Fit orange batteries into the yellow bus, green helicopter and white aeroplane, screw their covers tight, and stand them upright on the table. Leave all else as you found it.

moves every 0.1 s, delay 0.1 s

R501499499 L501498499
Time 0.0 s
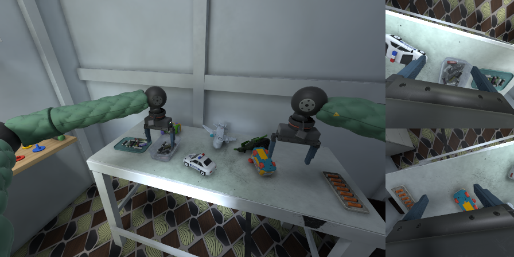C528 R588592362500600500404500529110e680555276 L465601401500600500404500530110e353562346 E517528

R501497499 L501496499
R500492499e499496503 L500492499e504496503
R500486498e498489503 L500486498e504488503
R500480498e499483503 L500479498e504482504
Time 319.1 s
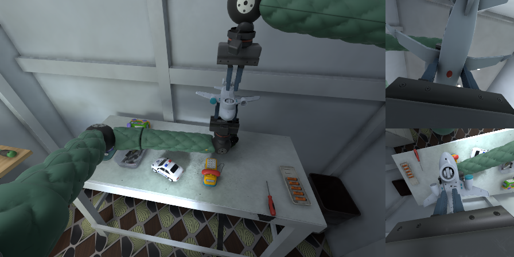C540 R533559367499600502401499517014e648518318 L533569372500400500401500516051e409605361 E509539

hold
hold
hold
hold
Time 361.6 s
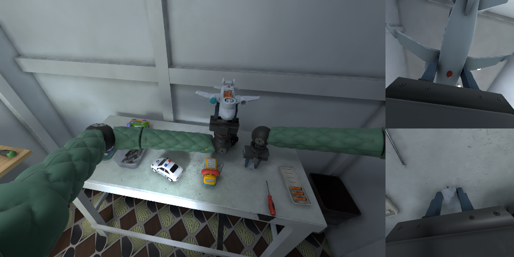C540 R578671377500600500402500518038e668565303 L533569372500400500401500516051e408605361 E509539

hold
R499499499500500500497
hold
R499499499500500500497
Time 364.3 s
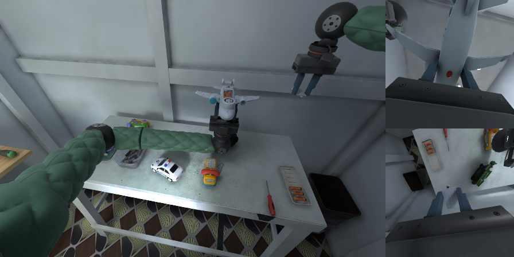C540 R599561380500600501402500518033e678522281 L533569372500400500401500516051e408605361 E509539

R451471493
R440487491
R437495491e474488534
R436499490e472489535
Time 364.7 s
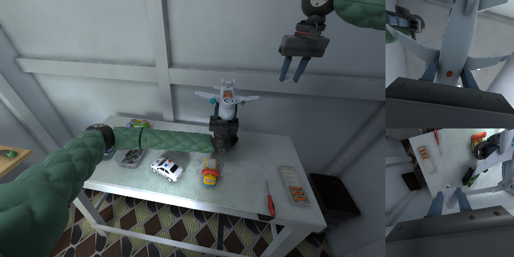C540 R577554377500600502401500517033e669514292 L533569372500400500401500516051e408605361 E509539

R436499490e469489536
R437500490e467490536
R437500490501500500500e465490535
R438502490e463492535
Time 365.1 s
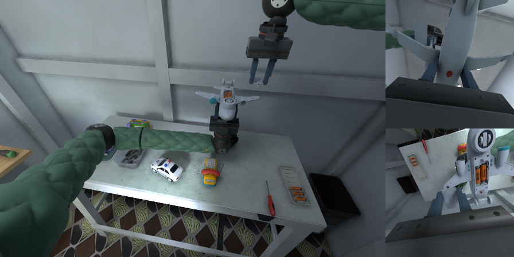C540 R549554373500600502401500517033e656508305 L533569372500400500401500516051e409605361 E509539

R444506491e465496533
R463514494
R483520497
R496515498
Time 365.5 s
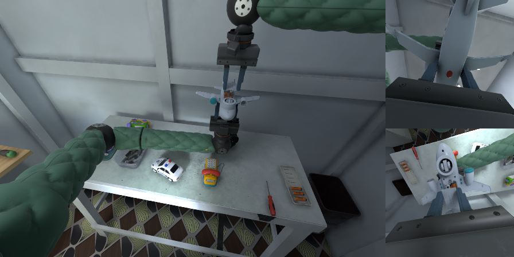C540 R533560371501600503401500517033e647507314 L533569372500400500401500516051e410605361 E509539

hold
hold
hold
hold
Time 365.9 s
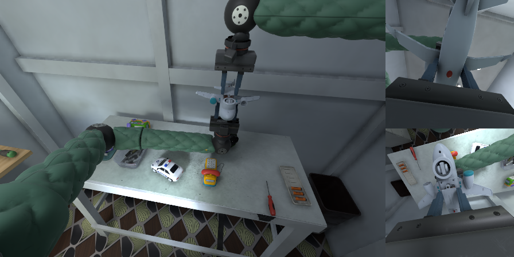C540 R533562371500600503401500517033e646508315 L533569372500400500401500516051e409605361 E509539

hold
hold
hold
hold
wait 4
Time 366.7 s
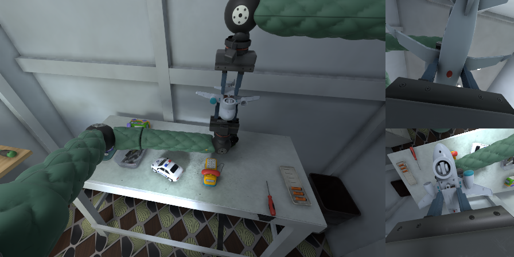C540 R533562371500600503401500517033e647508315 L533569372500400500401500516051e409605361 E509539

R499501498
R499504498
R498505499
R498504499
hold
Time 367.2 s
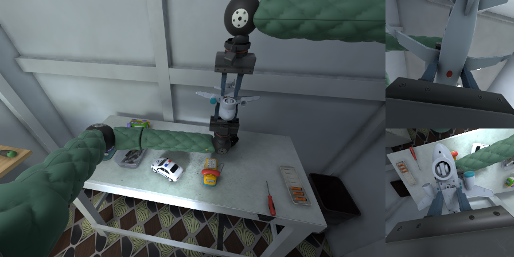C540 R533564371500600503401500517033e646509315 L533569372500400500401500516051e409605361 E509539

hold
hold
R499499499499500500507
hold
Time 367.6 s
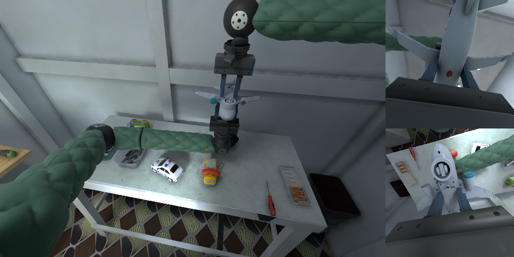C540 R533564370500600502401500517033e646509315 L533569372500400500401500516051e409605361 E509539

R499499499500500500500
hold
R500497498
R500495498
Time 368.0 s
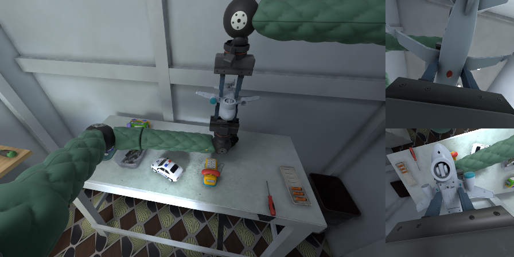C540 R533564370500600502401500517040e647509315 L533569372500400500401500516051e409605361 E509539

R499493499
R499492499
R499494499500500500460
hold
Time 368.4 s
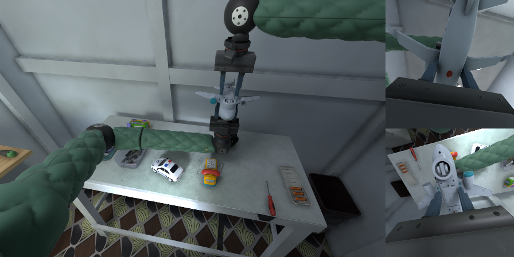C540 R533562370500600502401500517040e646509315 L533569372500400500401500516051e409605361 E509539

R499499497501499500500
R499502496
R499502496
hold
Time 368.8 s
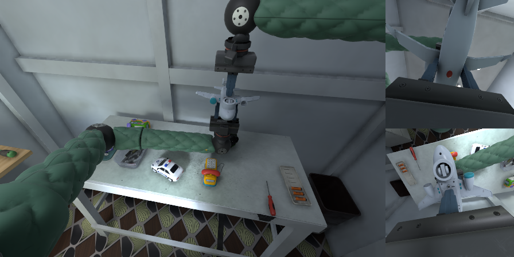C540 R533563370500600503401499516000e647509315 L533569372500400500401500516051e409605361 E509539

hold
hold
R499500499
R499501499
R499502499
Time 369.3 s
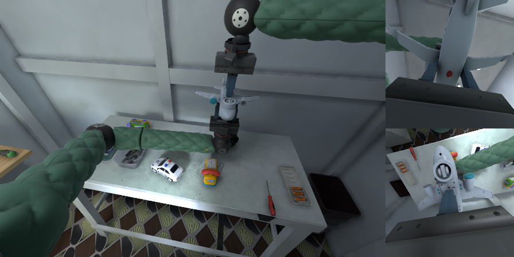C540 R533563370500600503401499516000e647509315 L533569372500400500401500516051e409605361 E509539

R499502499e497502503
R499501500
R499500501
R499500502
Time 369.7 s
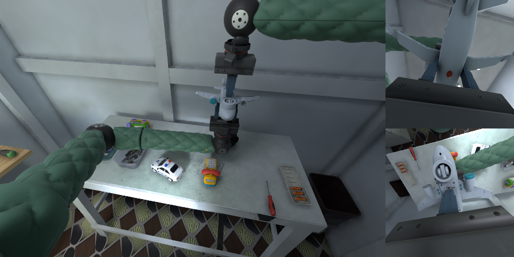C540 R533564370500600503401499516000e647508315 L533569372500400500401500516051e409605361 E509539

R500500503
R500500503
R500500503
R500501503
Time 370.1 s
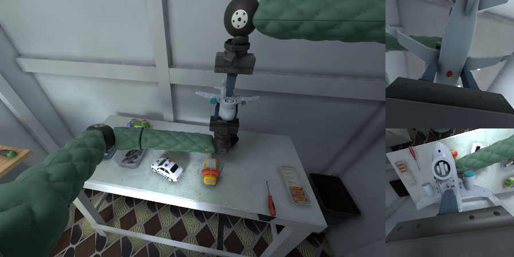C540 R533564371500600503401499516000e646509315 L533569372500400500401500516051e409605361 E509539

R500501502
R500501501
R500501501
hold
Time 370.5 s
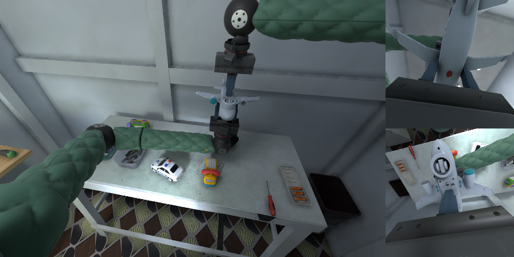C540 R533564372500600503401499516000e646509315 L533569372500400500401500516051e409605361 E509539

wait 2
R499498498
R498495496
R498493494
R499492494
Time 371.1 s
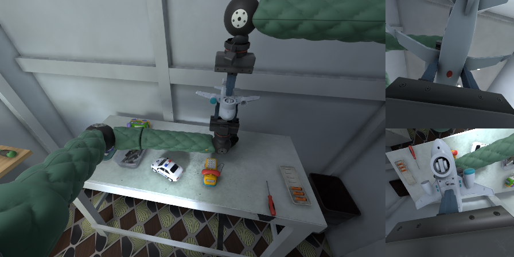C540 R533563372500600503401499516000e646508315 L533569371500400500401500516051e409605361 E509539

hold
R499497498
hold
hold
hold
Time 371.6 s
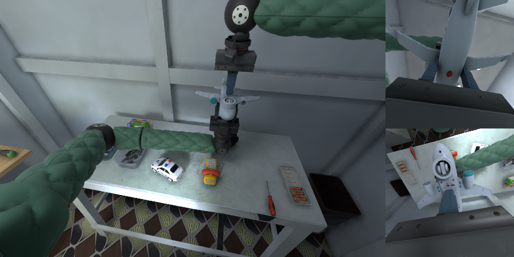C540 R533562371500600503401499516000e646508315 L533569372500400500401500516051e409605361 E509539

R499498499
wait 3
R499499499500500500540
R499499499500500500540
R499499499500500500538
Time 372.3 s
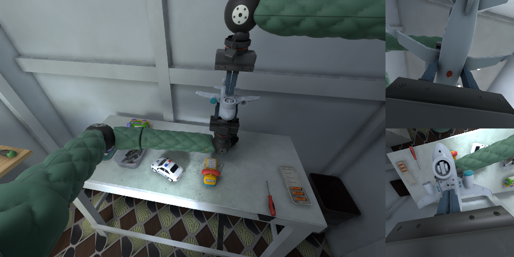C540 R533562371500600503401499516025e646508315 L533569372500400500401500516051e409605361 E509539

hold
R499498498
hold
hold
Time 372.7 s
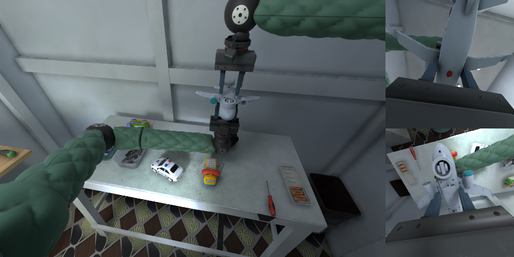C540 R533562371500600503401499516042e646508315 L533569372500400500401500516051e409605361 E509539

hold
R499501498
R499504498
R498505498
R498504498500499500500
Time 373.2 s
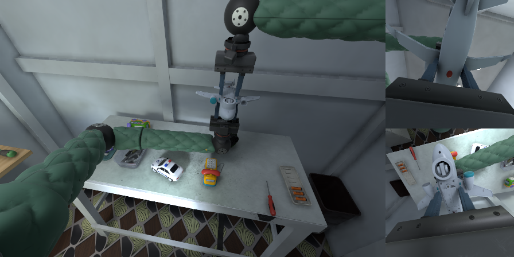C540 R533563370500600503401499516042e647509315 L533569372500400500401500516051e409605361 E509539

R499502498
R499500498
hold
R499499499500500500497
hold
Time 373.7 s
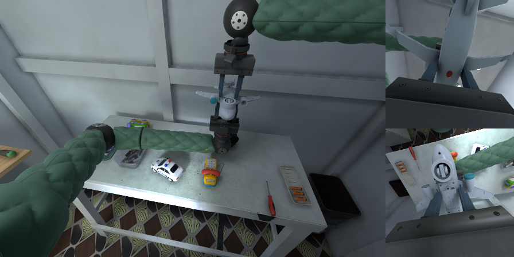C540 R533564370500600503401499515042e647509315 L533569372500400500401500516051e409605361 E509539

hold
hold
hold
R499498498500500500497
hold
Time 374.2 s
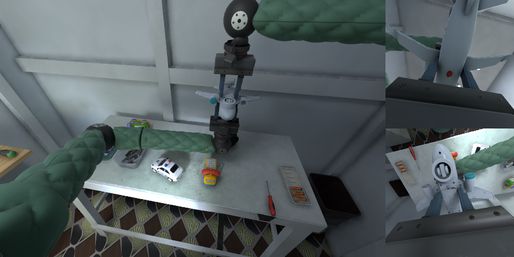C540 R533564370500600503401500515036e647509315 L533569372500400500401500516051e409605361 E509539

R499499499500500500497
hold
R499499499500500500497
hold
hold
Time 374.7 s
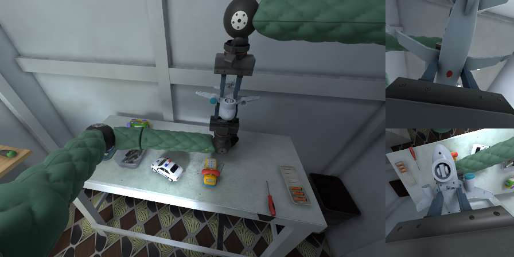C540 R533564370500600502401499515033e647509315 L533569372500400500401500516051e409605361 E509539

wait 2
R499496500
R499493500500501500500
R500491501
R500491501
hold
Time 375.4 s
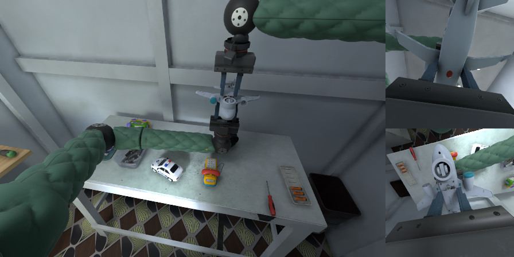C540 R533562371500600502401499516033e646508315 L533569372500400500401500516051e409605361 E509539

R499497499
R499498499501500500497
hold
hold
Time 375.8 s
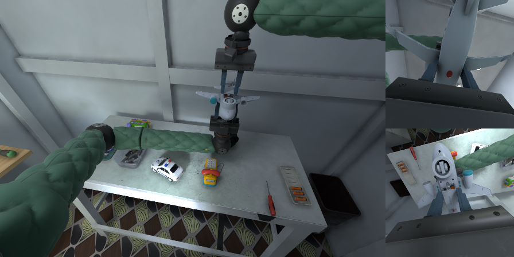C540 R533561371500600503401499516033e646508315 L533569372500400500401500516051e409605361 E509539

hold
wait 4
R499502497501500499500
R499504496503500499500
R499505496504500499500e500502501
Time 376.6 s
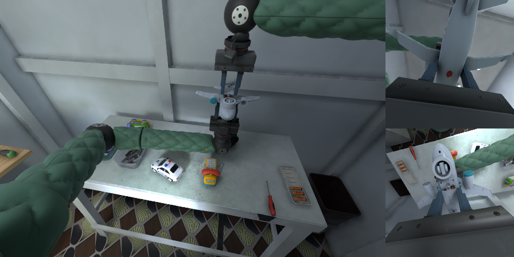C540 R533563370501600505401500516033e647508315 L533569372500400500401500516051e409605361 E509539

R500504497503499499500e501502501
R499502497502499500500
R499500498501500500500
hold
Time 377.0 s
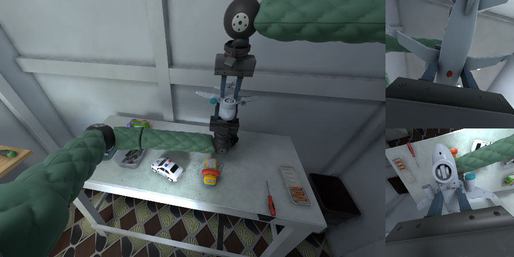C540 R533564370501600508401500515033e647508314 L533569372500400500401500516051e409605361 E509539

hold
R499499499500500500507
hold
hold
hold
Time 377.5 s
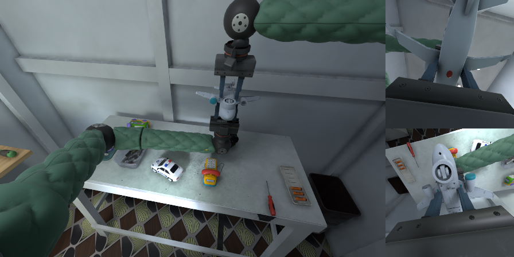C540 R533565370501600508401500515040e647508314 L533569372500400500401500516051e409605361 E509539

R499498499
R499496499
R499494499
R499493499
R499493499500500500460
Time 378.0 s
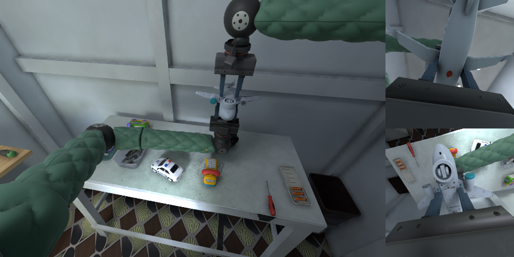C540 R533563370501600508401500515040e647507314 L533569372500400500401500516051e409605361 E509539

R499495500497501500500
R499497500494501501500
R499500500
R500501499
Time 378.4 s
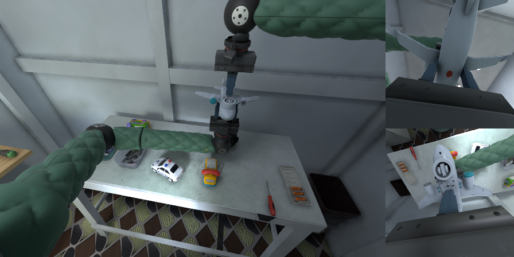C540 R533562370500600503401500516000e647508315 L533569372500400500401500516051e409605361 E509539

hold
hold
hold
hold
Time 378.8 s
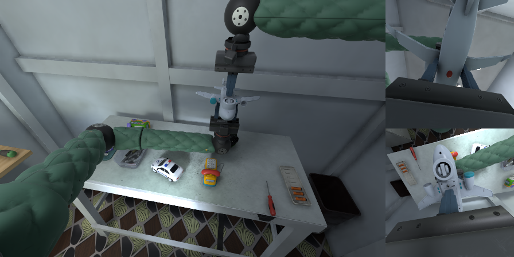C540 R533563370500600503401500516000e647508315 L533569372500400500401500516051e409605361 E509539

hold
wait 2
R499501498
R500503497
R500503497
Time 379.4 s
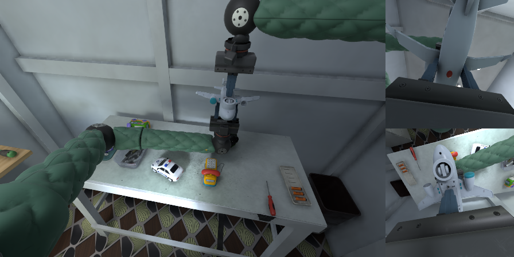C540 R533564370500600503401500516000e647509315 L533569372500400500401500516051e409605361 E509539

R499502499
R499501500
R499500501
R499500502
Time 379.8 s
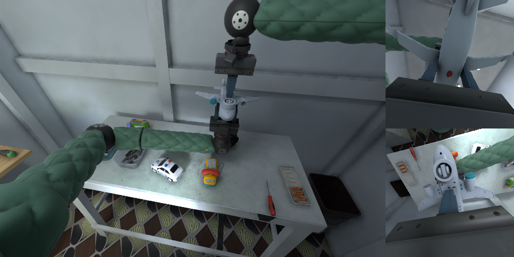C540 R533564370500600503401500516000e647509315 L533569372500400500401500516051e409605361 E509539

R499500502
R499499502
R499499503
R499499503
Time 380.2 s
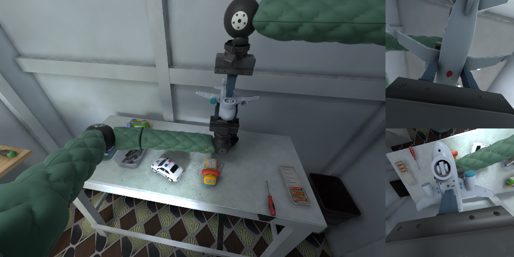C540 R533565372500600503401500516000e646510315 L533569372500400500401500516051e409605361 E509539

R499499502
hold
R499499500
hold
hold
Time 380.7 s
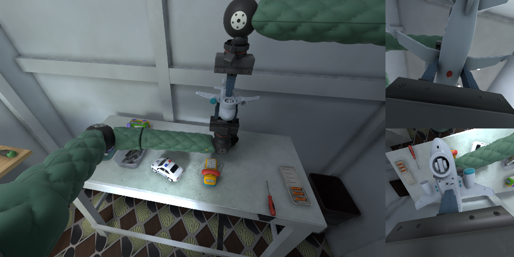C540 R533565373500600503401500516000e646510316 L533569372500400500401500516051e409605361 E509539

R499500499
hold
R499497499
R499485498e496495501
R504473496500497498540e497490498
R523476489499484493540e507494491
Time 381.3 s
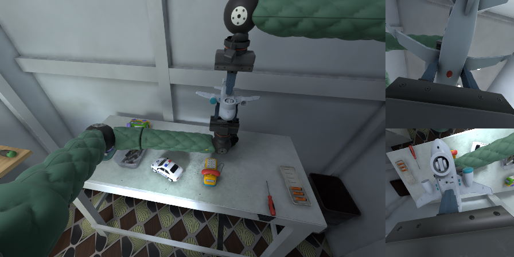C540 R534559372501600503401501514000e646507314 L533569371500400500401500516051e409605361 E509539

R544487483498470488540e518502484
R558498480497462485528e525508479
R563505479496458483500e530512475
R563509479496457483500e531507469
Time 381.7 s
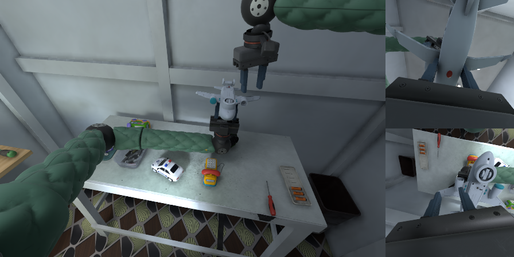C540 R556557365520598505409520463042e657507304 L533569372500400500401500516051e409605361 E509539

R563510480497456482500e531498460
R562510481497455481500e534503456
R558514481497455481500e535516457
R548525486497454481500e532526463
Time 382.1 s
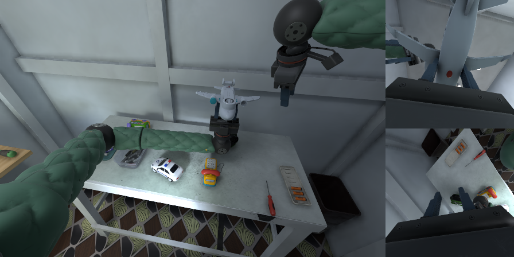C540 R583563357537591520458535416042e672509285 L533569372500400500401500516051e409605362 E509539

R537537491496451480500e529531468
R520549496496452480500e521532480
R507556500497455482500
R499553502497461484500
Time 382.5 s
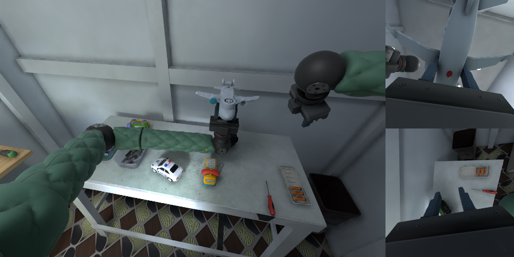C540 R593583356539581543531532411042e681522274 L533569372500400500401500516051e408605362 E509539

R496549501498465486500
R496548501498466487500
R496554501498462485500
R496558499499462484500
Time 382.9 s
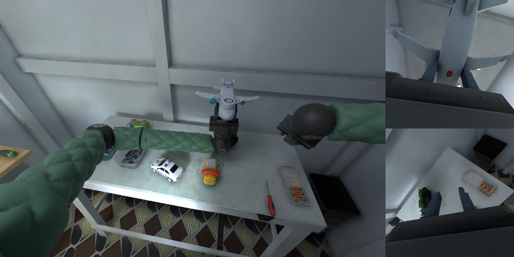C540 R592606357528576559579517441042e686534270 L533569372500400500401500516051e408605362 E509539

R495559493503466484500e507529492
R494558487509473485500
R493549481515484488500
R493541477519491492500
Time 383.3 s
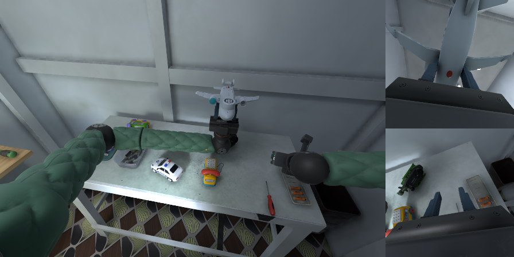C540 R590631352518563576597501477042e688549267 L533569372500400500401500516051e408605362 E509539

R493536475522495494500
R494534473523499495500e493547513
R493532473524500495500e490547519
R492533471525500495500e485553521
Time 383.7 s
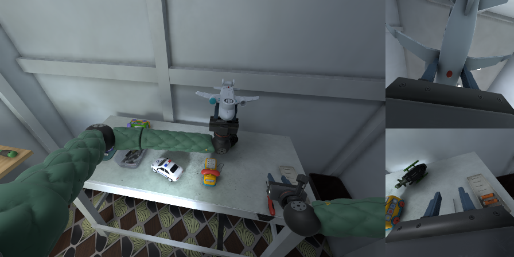C540 R588647341519533593598500480042e686569271 L533569372500400500401500516051e408605362 E509539

R493532470525500495500
R494526474521499496500e487551503
R495519480516499497500e493545488
R497510488509500499500e497527489
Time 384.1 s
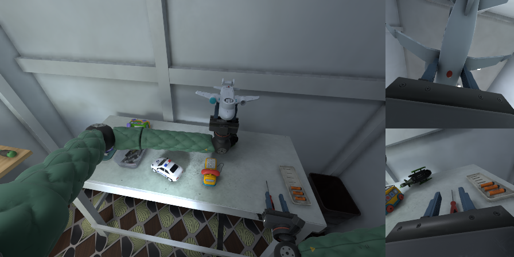C540 R586659330519503598598500481042e681591272 L533569372500400500401500516051e408605362 E509539

Re499509496
hold
hold
hold
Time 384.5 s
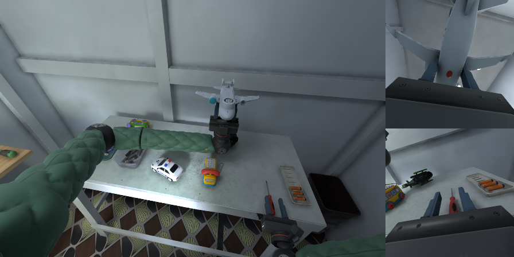C540 R585659329519500598598500481042e681594271 L533569372500400500401500516051e408605362 E509539

R499498499
hold
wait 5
R499499500
hold
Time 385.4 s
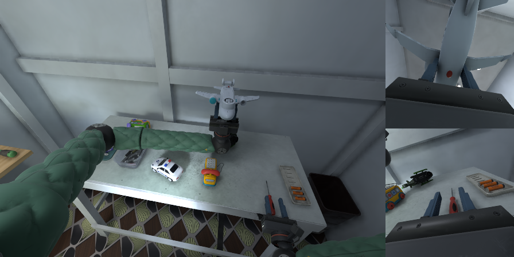C540 R585659329519500598598500481042e681594271 L533569372500400500401500516051e408605362 E509539

hold
hold
R499508500501500499500e499508497
R500518500e499517489
R500519500e499519486
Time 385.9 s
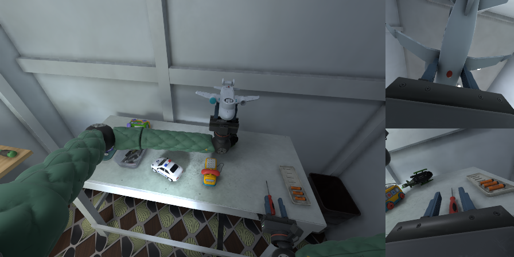C540 R585662330519499598598500481042e681597269 L533569372500400500401500516051e409605362 E509539

R500515499e501515486
R499508499500499500500e500509491
hold
hold
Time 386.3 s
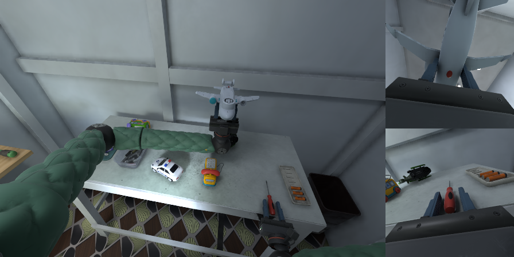C540 R586668330519499598598500481042e681602265 L533569372500400500401500516051e408605362 E509539

R499499500500500499460
R499499500500500499460
R499498499500500500463
hold
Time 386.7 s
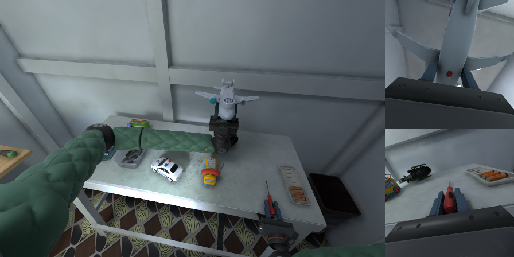C540 R586668330519499598598499481022e681602265 L533569372500400500401500516051e408605362 E509539

hold
hold
R500485504e505497488
R501470510499500500500e510490482
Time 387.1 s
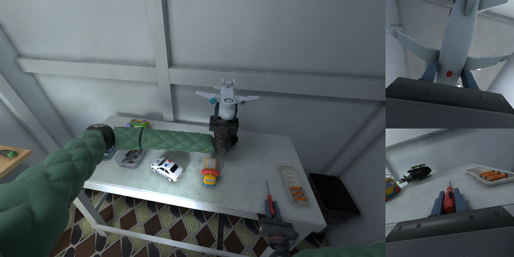C540 R586666331519499598598500481022e682602262 L533569372500400500401500516051e408605362 E509539

R503458516496500501500e513477486
R503451522492500501500e514466493
R505450529485500502500e514457494
R505454531480500504500e513455495
